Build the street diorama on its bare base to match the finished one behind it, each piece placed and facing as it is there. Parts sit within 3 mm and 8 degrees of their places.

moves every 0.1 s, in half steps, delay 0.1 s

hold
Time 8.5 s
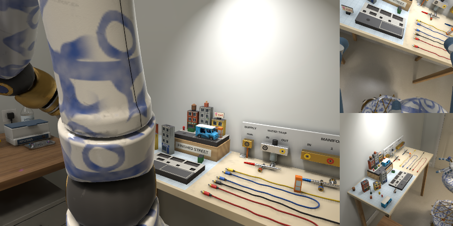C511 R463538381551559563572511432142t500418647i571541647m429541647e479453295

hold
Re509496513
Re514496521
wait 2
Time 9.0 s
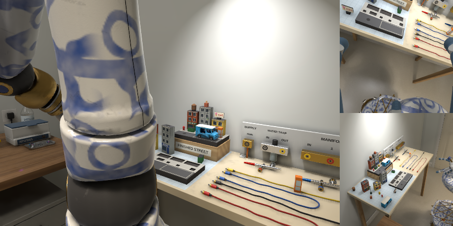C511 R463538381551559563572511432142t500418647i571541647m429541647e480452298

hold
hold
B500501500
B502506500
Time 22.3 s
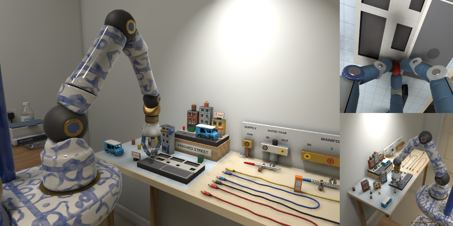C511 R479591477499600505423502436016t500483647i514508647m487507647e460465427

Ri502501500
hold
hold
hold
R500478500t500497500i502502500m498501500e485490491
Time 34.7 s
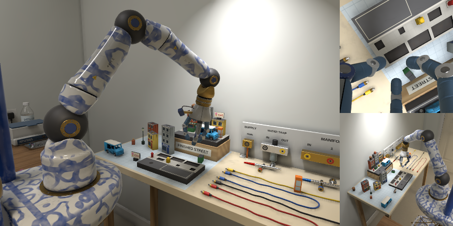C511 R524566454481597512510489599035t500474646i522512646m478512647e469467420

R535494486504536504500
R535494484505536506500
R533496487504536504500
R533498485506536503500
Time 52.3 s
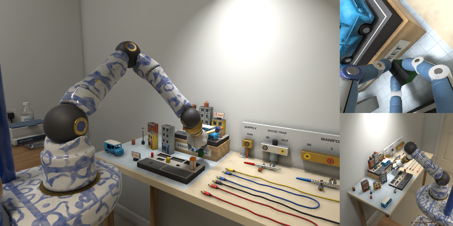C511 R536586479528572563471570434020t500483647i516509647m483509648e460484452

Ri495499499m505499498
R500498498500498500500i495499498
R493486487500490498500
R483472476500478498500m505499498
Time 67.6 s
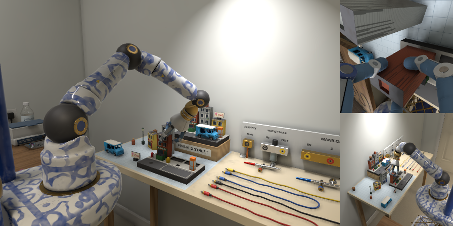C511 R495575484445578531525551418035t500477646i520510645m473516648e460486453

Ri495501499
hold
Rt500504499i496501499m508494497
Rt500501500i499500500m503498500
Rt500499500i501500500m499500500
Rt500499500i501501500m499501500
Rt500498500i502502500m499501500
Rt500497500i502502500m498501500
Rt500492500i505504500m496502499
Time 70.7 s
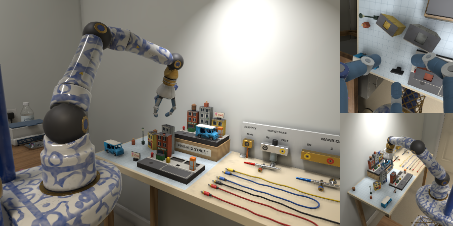C511 R487548501477594525551534421049t500467646i528516646m471517646e434469446

R465512572502490464500t500503499i496498499m504498499
R467516570503490466500t500501500i499499500m501499500e438522520
R469522569503490466500m501500500
R469524569502490464500
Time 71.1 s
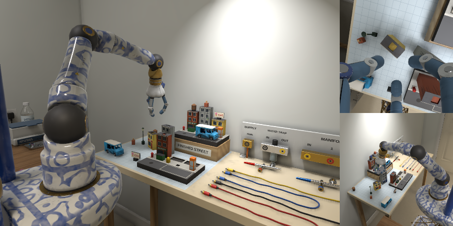C511 R481550517500597524564518425042t500471646i525514646m475515646e421473449

R471526567504492463500
R471530567504492463500
R473532567504490463500
R475534567507490465500
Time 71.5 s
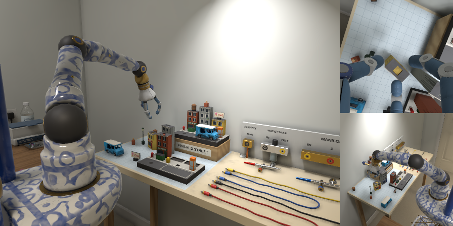C511 R475556532525593527572501430043t500470647i525514646m475515646e408481454

R477538567507490465500
R476540565507492465500
R478542563509492465500
R484544562508490463500
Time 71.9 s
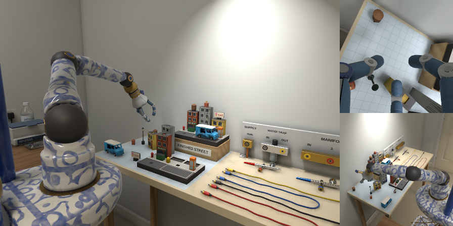C511 R470563547546582533575484435042t500470647i525514646m475515646e397495460

R490548561508490463500
R492554559509490465500
R495558555511490467500
R503560550511492467500
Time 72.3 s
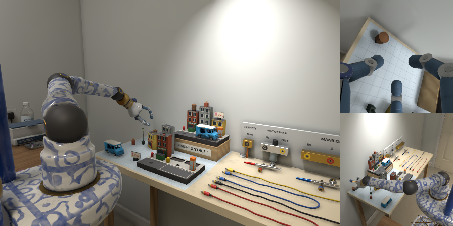C511 R467573561563565542573468440042t500470647i525514646m475515646e389516465

R512562541511492467500
R517556528509492473500
R513534513506494483500
R508514503
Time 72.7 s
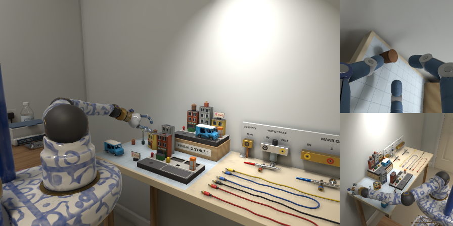C511 R468584571573546550568456441042t500470647i525514646m475515646e388540467

hold
hold
R502500498
hold
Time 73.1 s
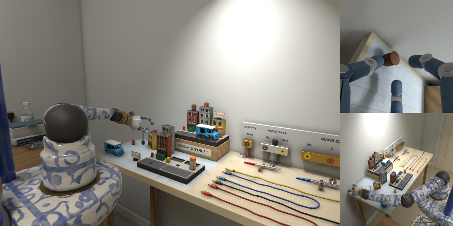C511 R469586572574543551567455442042t500470647i525514646m475515646e388543467

hold
R502498498
hold
hold
R500500500
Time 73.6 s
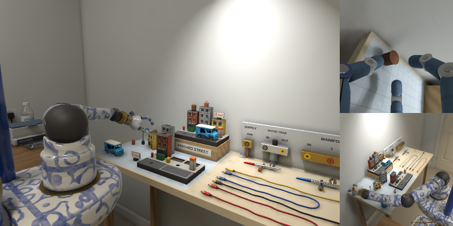C511 R469586571574543551567455442042t500470647i525514646m475515646e388543467

hold
R509504505500502500500
R522510516
R532514523500502500500
R535516525
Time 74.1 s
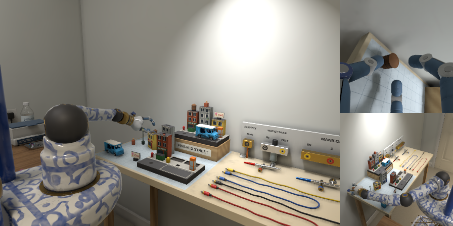C511 R472587574575543550567455441042t500470647i525514646m475515646e391545469

R528514519502502500500
R517510510
R506504503
hold
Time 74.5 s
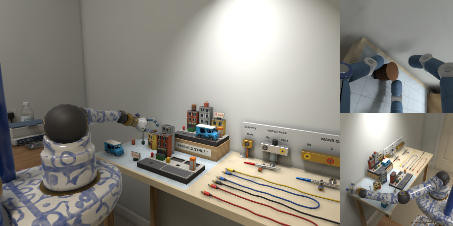C511 R477590577575543550566455439042t500470647i525514646m475515646e400548472

hold
Rt500503500i498499500m502498500
Rt500505500i496498500m504497500
Rt500505500
Rt500505500i496498500m504498500
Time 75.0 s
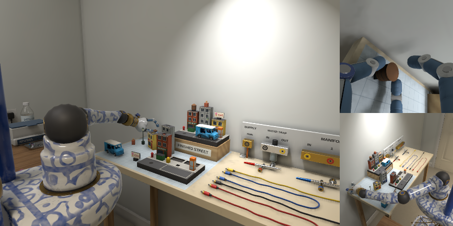C511 R477590577575543550566455440036t500474647i523513646m477513646e400548472

Rt500505500i496498500m504498500
Ri496498500m504498500
Rt500502499i498499499m503497499
Rt500503499i498499499m504496498
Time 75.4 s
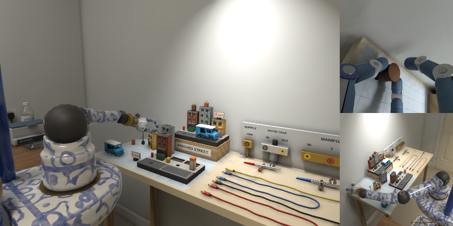C511 R477590577575543550566455440029t500478647i519511646m480513647e400548472

R500496500t500505498i497498498m505495497
R500484500i497498499
R500472500m504496498
R500466500
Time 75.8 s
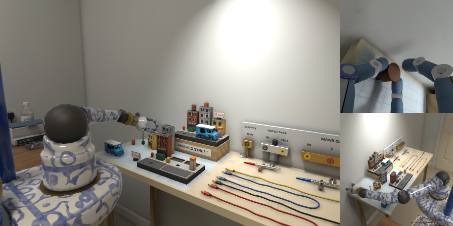C511 R477588577575543550566455440026t500478647i516509645m481512646e400547472

R500468500
R500480500
hold
Rm503494498
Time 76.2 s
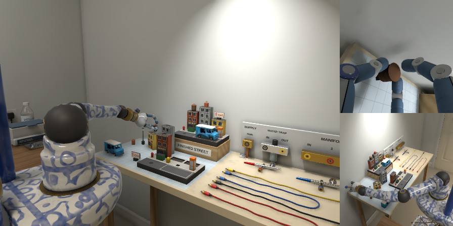C511 R477583577575543550566455440025t500478647i515509645m481513646e399543472

hold
R500494496
R490472483500504500500
R482448466500508500500
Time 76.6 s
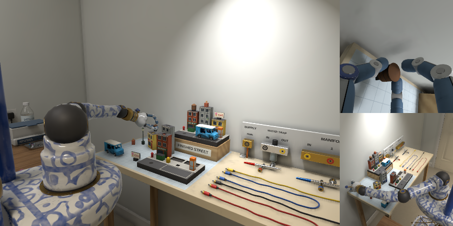C511 R477582576575543550566455439025t500478647i515509645m481512646e398543472

R482436445500510500500e441460476
R491434431500512500500e436456466
R500436422502512500500e440456466
R506440417502514500500
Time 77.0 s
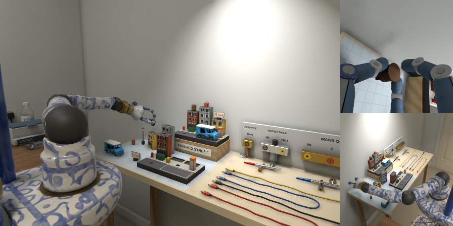C511 R474568564579543545561456435025t500478647i515509645m481512646e386534467

R511446412500514500500
R515452410500514500500
R517456410500514500500
R519458410500514498500
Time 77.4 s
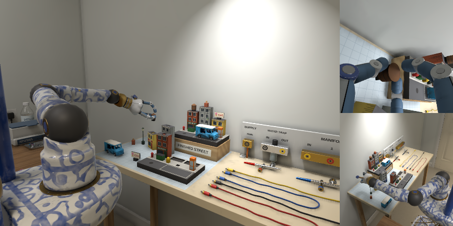C511 R477557544582543538555457429025t500478647i515509645m481512646e376524458

R521462409500514498500
R521466407500514500500
R523468407500514500500
R525472407500514498500
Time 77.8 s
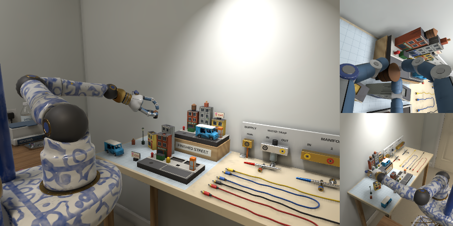C511 R481550524585543530549457424025t500478647i515509645m481512646e369515450

R527478405500512498500
R528482403502512500500
R530488402502514500500
R529500405500514498500
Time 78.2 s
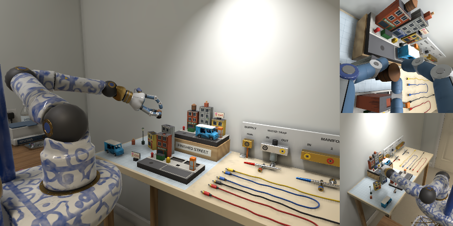C511 R487545503587542524542458420025t500478647i515509645m481512646e366508443

R527518409500514498500
R526534419500514500500
R519550446500512500500
R509554473500508500500
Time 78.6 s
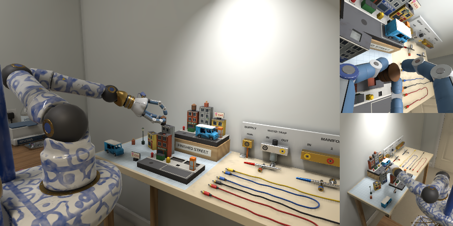C511 R492550484589542516534458416025t500478647i515509645m481512646e365506440

R505534489
R502512496
hold
hold
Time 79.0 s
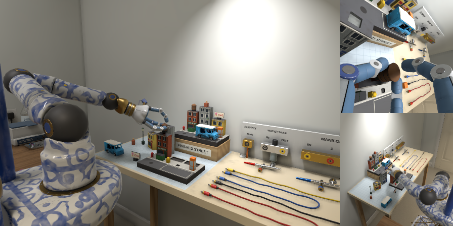C511 R493557482590542513532458415025t500478647i515509645m481512646e365510443

hold
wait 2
R500500502
hold
hold
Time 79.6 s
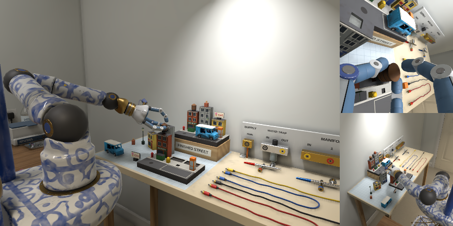C511 R493557482590542513532458415025t500478647i515509645m481512646e365510443

hold
R500502498498500498500
R498506498496500498500
R498508500
R500506500
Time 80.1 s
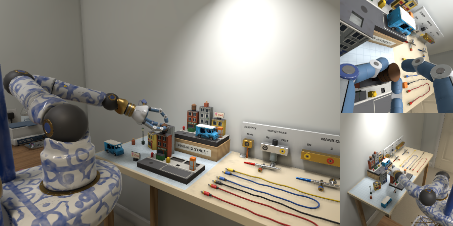C511 R493557482590541513532456416025t500478647i515509645m481512646e364511443

R500506500
R500508500
R500508500
hold
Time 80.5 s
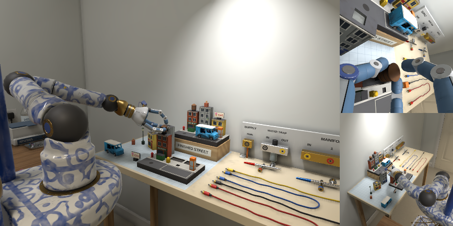C511 R493559482590541513532456416025t500478647i515509645m481512646e364512443

hold
hold
R500500500
R500502500t500504499m502496499
Rt500501500m501499500
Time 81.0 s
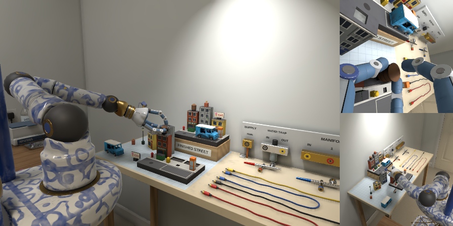C511 R493560482590541513532456416025t500478647i515509645m481512646e364513443

Rt500499500m499500500
Rt500499500i501501500m499500500
Rt500498500i502501500m498500500
Rt500497500i503502500m497501500
Rt500495500i505503501m495502500
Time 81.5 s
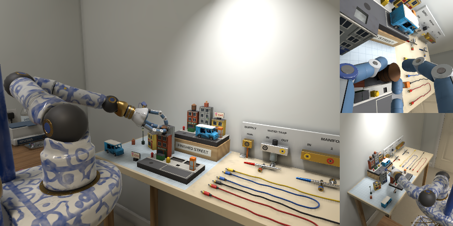C511 R493560482590541513532456416029t500476647i516509645m479513647e364513444

Ri506504502m497501500
Ri505503502
Ri504502501
hold
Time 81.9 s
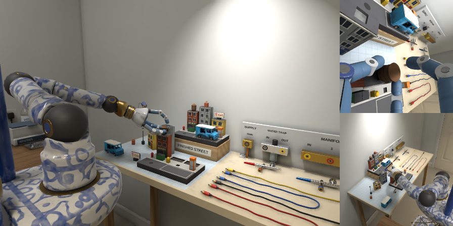C511 R493560482590541513532456416039t500471647i522513646m476514647e364513444

Ri502501500
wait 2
R481490496
R459482496498502502500
R446478507497506512500
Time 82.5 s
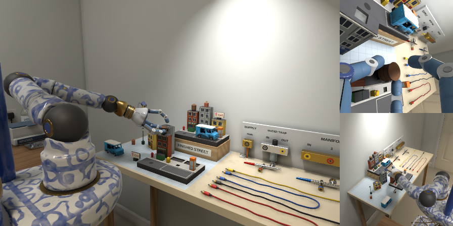C511 R491559482590542513532456416041t500471647i524514647m476514647e363513442

R446478524496512524500
R454482541497516532500
R459488556499516534500t500504499i498499500m503498500
R468494564500516536500t500506499i493496500m505497500
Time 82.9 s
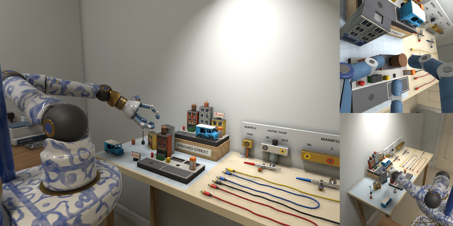C511 R480555486583555505532460414041t500471647i525514647m476514647e361510438

R472496565500516536500t500506500i496498500
R477500569502516536500t500505500i496498500m505497500
R479502568504516536500t500505500i496498500m505497500
R483504568504516536500t500502499i496498499m503498499
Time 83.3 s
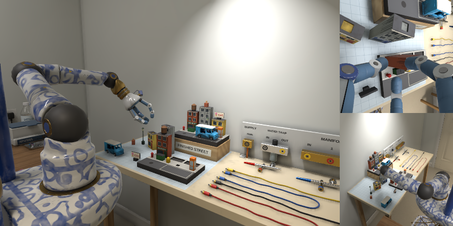C511 R472555500566575496531468411029t500478647i520511647m481511647e372503447

R483508570506516536500t500503499i495497498m505497498
R485512570508516535500t500501500i499499500m501499500
R487512568508514535500t500503500i497498499m504498499
R487516568510514535500t500502499
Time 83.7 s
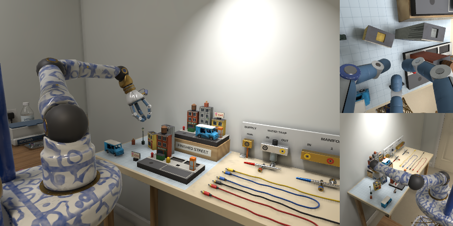C511 R468557515544589491526478406019t500482646i515509646m485509646e388499458

R489522567512516537500t500500501i501500501m499501501
R490528563512516535500
R492534559512516535500
R495540547513514533500
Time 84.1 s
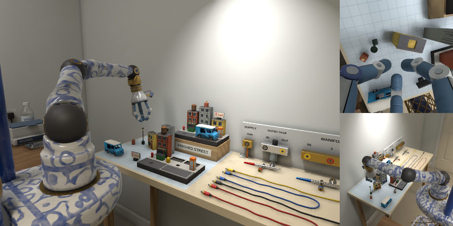C511 R464562529520598493519490402018t500482647i515508646m486509646e405500466

R499542530513512527500m499500500
R500526516508508517500
R501508506
hold
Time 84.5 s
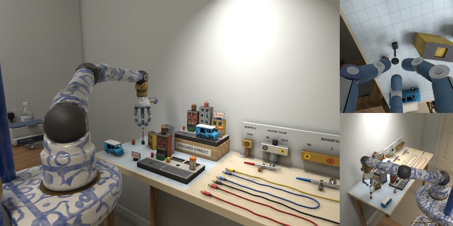C511 R463570537501600499512499401020t500482647i516509647m485509647e416503470

R500500500502500500500
hold
hold
R500516500
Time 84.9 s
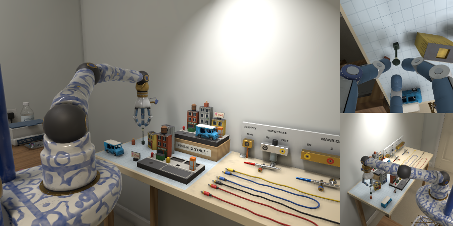C511 R463570537500600500512500401020t500482647i516509647m484509647e416503470

R500534500
R500546498
R500548498e493526509
R500546500500498500500
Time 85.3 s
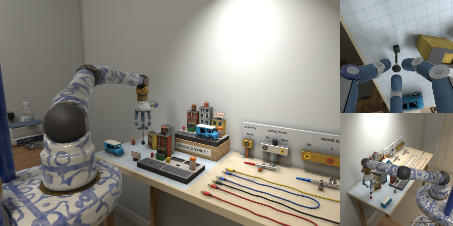C511 R463577537500600500511500401020t500482647i516509647m484509647e415505471

R500540500
R500524500
R500512500
hold
